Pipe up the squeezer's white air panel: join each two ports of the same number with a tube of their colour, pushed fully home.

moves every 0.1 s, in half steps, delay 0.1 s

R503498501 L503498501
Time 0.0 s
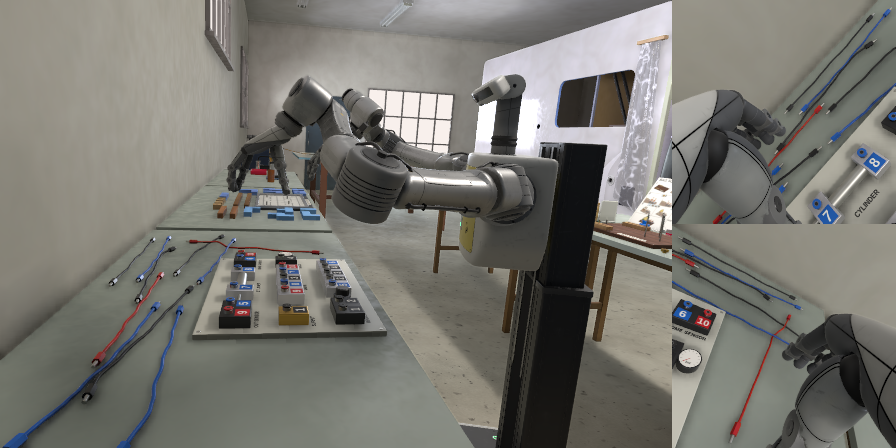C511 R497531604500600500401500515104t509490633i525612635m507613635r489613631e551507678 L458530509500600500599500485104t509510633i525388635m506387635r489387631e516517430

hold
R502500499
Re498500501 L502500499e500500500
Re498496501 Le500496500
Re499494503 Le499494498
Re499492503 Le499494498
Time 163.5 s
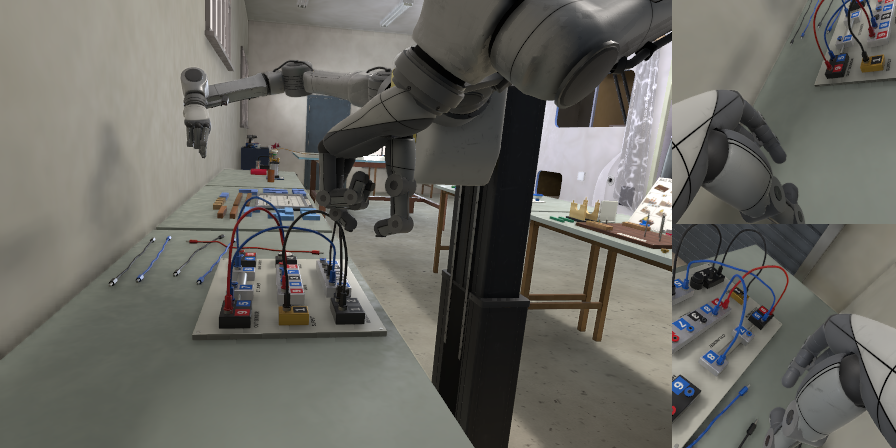C511 R406518565506600501523500403013t516530622i518571624m507547580r489543572e466455629 L509522364500600500581500441012t516469622i518429623m506453580r489456571e604445370

R462582456501558466500
R469600457496558470500
R478614457493558472500
R486620458490554476500
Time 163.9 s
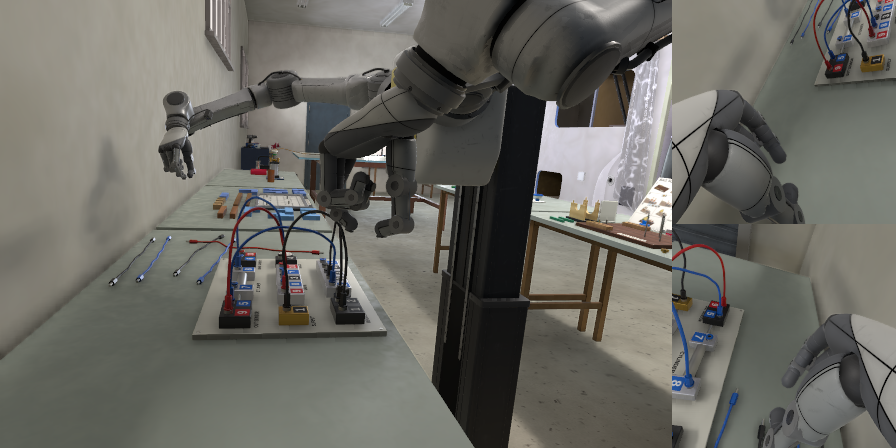C511 R398535554532595494481500402013t516530622i518571624m507547580r489543572e457466620 L509522364500600500581500441012t516469622i518429623m506453580r489456571e605445370

R488622459490552480500
R484620459489554483500
R476616456487556484500
R459608454487560487500
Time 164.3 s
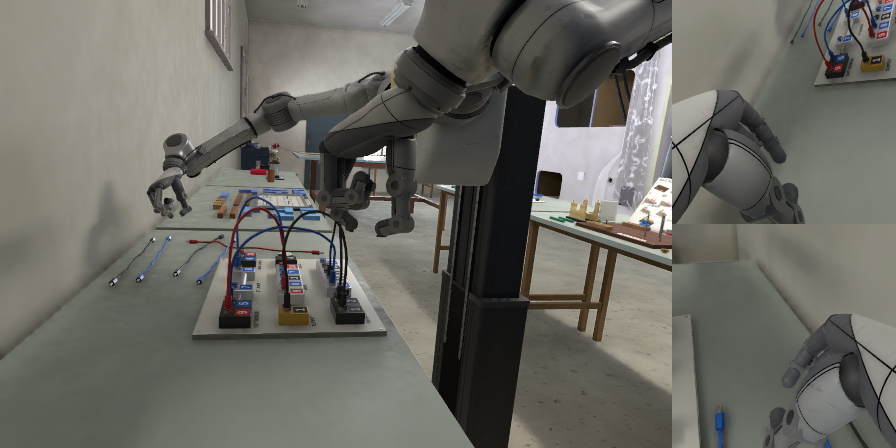C511 R395560544542587473444501417013t516530622i518571624m507547580r489543572e456484616 L509522364500600500581500441012t516469622i518429623m506453580r489456571e605445370

R444598452487562491500
R428570456489560496500
R419542460495556498500
R420526466498550501500
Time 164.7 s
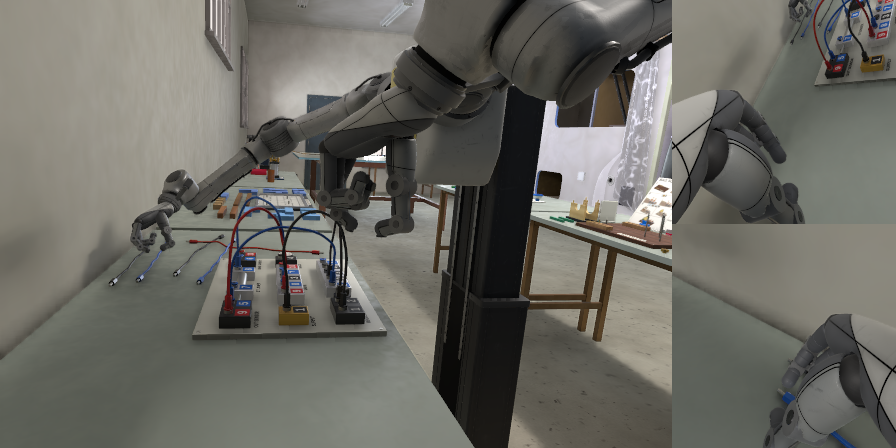C511 R382580533533579448415501448012t516530622i518571624m507547580r489543572e456503607 L509522364500600500581500441012t516469622i518429623m506453580r489456571e605445370

R429522471499540503500
R446528478499530503500
R463532485499522503500
R480532492502514504500
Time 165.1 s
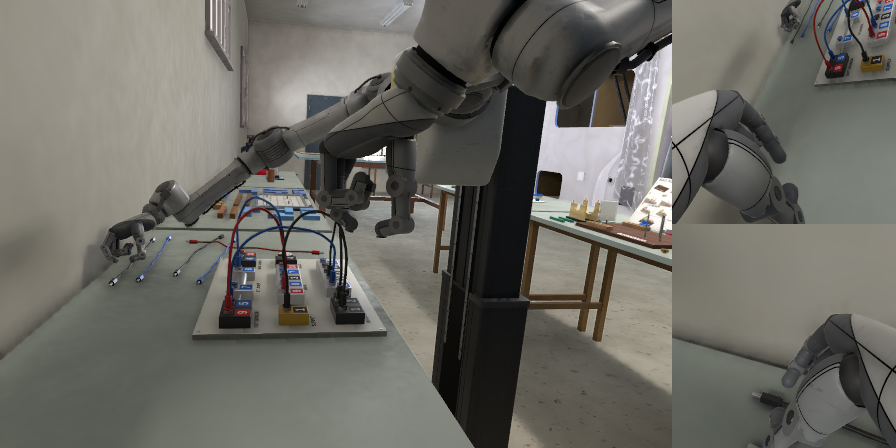C511 R366586525517578440403501475012t516530622i518571624m507547580r489543572e453510595 L509522364500600500581500441012t516469622i518429623m506453580r489456571e605445370

R492528497
R498516501501502502500
hold
hold
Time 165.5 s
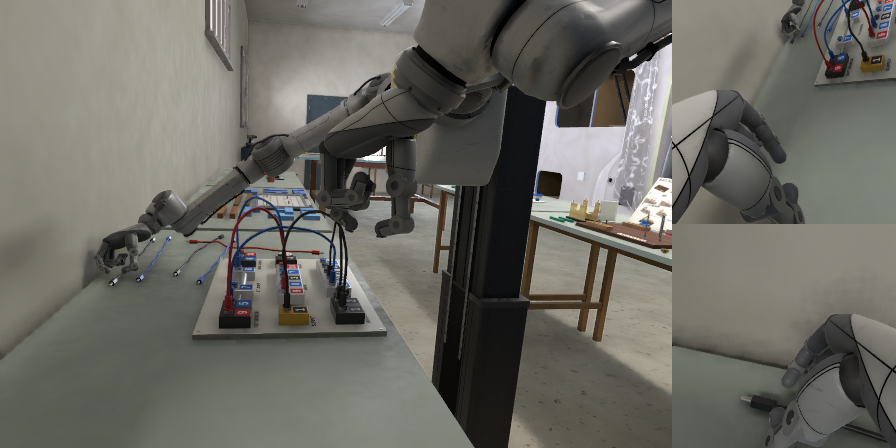C511 R363592524512578439402501481012t516530622i518571624m507547580r489543572e454516588 L509522364500600500581500441012t516469622i518429623m506453580r489456571e605445370

hold
hold
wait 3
R503506501498502501500
R503514501
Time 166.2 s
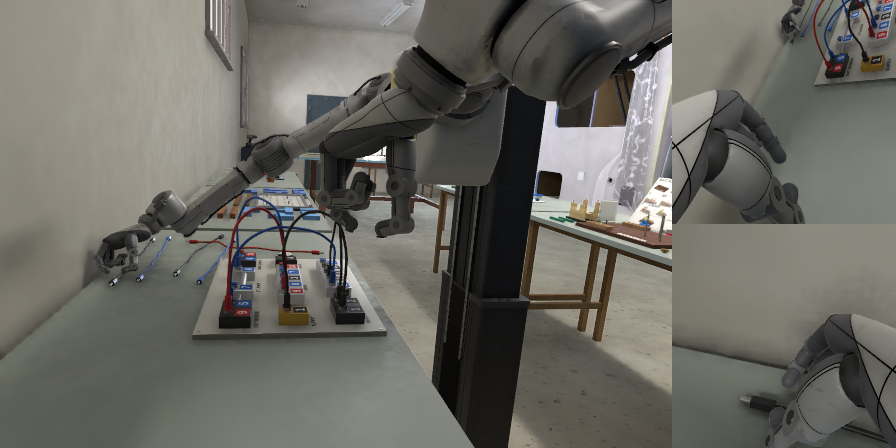C511 R362592524512579439402500481012t516530622i518571624m507547580r489543572e454516588 L509522364500600500581500441012t516469622i518429623m506453580r489456571e605445370

R504518500
R504518498t500501500i500498500
R502514499
R502510499497500499500t500507498i501493497m500500499r500500498
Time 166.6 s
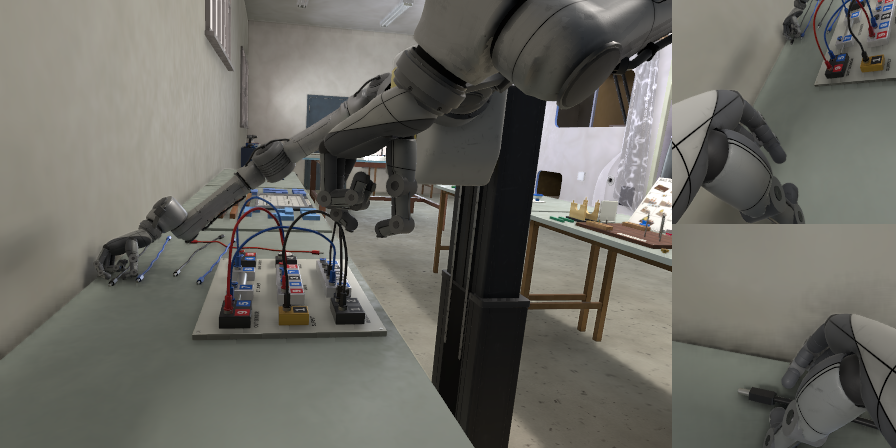C511 R363596523512578439402500481012t516531622i518570624m507547580r489543572e455519585 L509522364500600500581500441012t516469622i518429623m506453580r489456571e605445370

R503504501t500501500i500498500m499500500r500500499
Rt500501500i500498500
Rt500508498i501492497m500500498r500500499
Rt501516495i503484492m500500496r500500497
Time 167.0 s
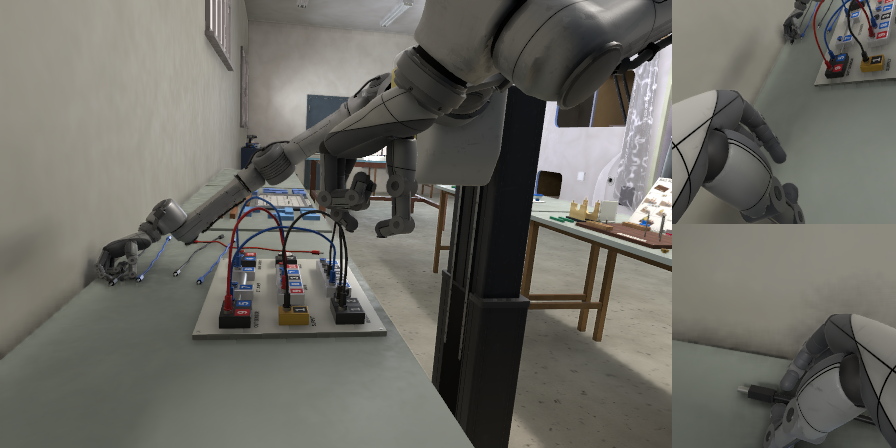C511 R363597523512577438402500481006t517534621i518566623m506547580r489543570e456521583 L509522364500600500581500441012t516469622i518429623m506453580r489456571e605445370

Rt502521492i504480489
Rt501519493i503483491m500500497r500500497
Rt500514496i502487495m500500497r500500497
Rt500508498i501492498m500500497r500500497
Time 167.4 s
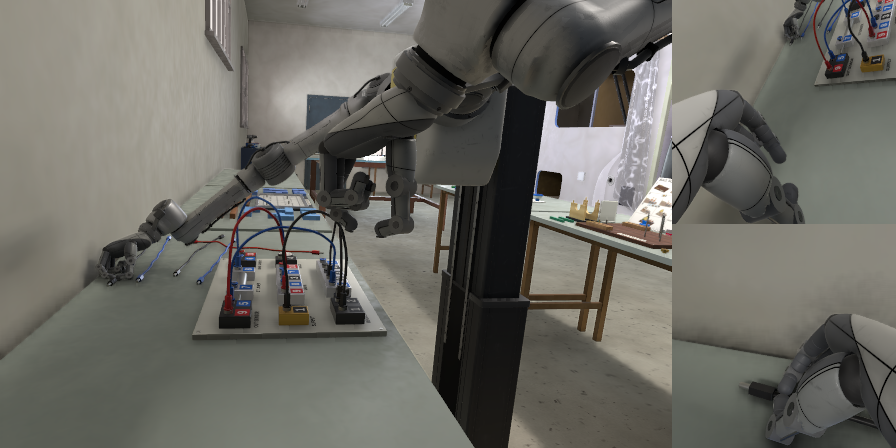C511 R362597523512577438402500481000t519543620i521559621m507547575r489544567e456521582 L509522364500600500581500441012t516469622i518429623m506453580r489456571e605445370

Rt500507498m500500497r500501497
Rt500508497i499491497m500500497r500501497
Rt500509497m500500497r500501497
Rt501509496i501491496m500500497
